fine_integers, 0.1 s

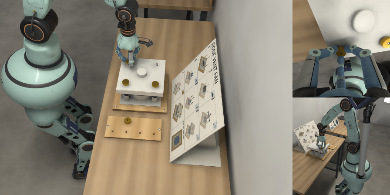R 316 -130 134, 0 0 -100, -87 -50 0, 21, tips 0 -19 146, 15 8 146, -17 9 146. Base. Camera 160 -1111 1071, 15 62 -77, 98 -22 1
31638,-12989,13430,-27148,15755,-1,2131,0,-1917,14569,1542,834,14600,-1712,882,14624,0,0,0

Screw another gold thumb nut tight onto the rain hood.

31640,-12974,13440,-22339,22052,-12,653,0,-1000,14162,134,538,13995,-382,15,13923,1,-6,0
